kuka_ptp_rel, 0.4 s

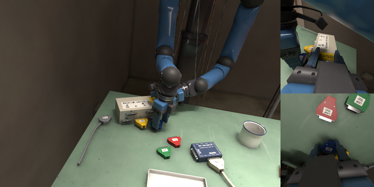R joints -3 30 74 -1 -104 -49, 601 -195 35, -2 -3 -100, 78 -62 0, 54. L joints -34 11 81 65 -39 -69, 498 -227 91, 33 -92 -23, -94 -33 0, 50. Torso joints 673. Camera 1300 -272 584, -86 -3 -51, -9 99 10

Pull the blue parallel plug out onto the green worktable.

R: PTP_REL {A1 -3.78, A2 1.55, A3 -2.91, A4 0.12, A5 1.34, A6 3.80}
R: GRIP(41.8)
L: PTP_REL {A1 -0.01, A2 -0.06, A3 0.15, A4 -0.13, A5 0.01, A6 0.11}
